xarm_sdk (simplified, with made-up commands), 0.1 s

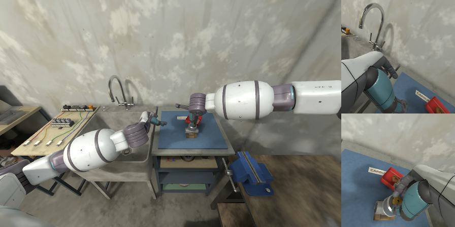R 729 1 139, -1 2 -100, 98 -18 -1, 17, tips 21 39 152, 34 75 155, 9 77 154. L 655 205 191, 67 -48 -57, -58 -81 1, 45, tips 21 -13 153, 21 -103 155, 9 -55 92. Camera 162 20 654, 76 18 -62, 23 -97 0
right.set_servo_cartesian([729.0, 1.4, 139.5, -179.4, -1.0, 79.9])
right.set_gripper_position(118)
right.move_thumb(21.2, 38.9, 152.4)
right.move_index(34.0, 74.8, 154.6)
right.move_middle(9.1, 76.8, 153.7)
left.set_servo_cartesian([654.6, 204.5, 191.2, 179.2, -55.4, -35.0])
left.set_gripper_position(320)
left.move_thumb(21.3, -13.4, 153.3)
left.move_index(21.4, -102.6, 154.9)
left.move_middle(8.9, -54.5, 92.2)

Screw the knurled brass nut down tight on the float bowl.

right.set_servo_cartesian([730.4, 2.6, 138.6, -179.4, -0.1, 53.5])
right.set_gripper_position(9)
right.move_thumb(23.1, 52.9, 148.6)
right.move_index(32.2, 66.6, 151.9)
right.move_middle(8.5, 69.7, 151.0)
left.set_servo_cartesian([655.0, 204.8, 191.1, 179.1, -55.5, -35.0])
left.set_gripper_position(316)
left.move_thumb(21.3, -13.6, 153.3)
left.move_index(21.5, -103.2, 154.9)
left.move_middle(8.9, -54.6, 92.4)
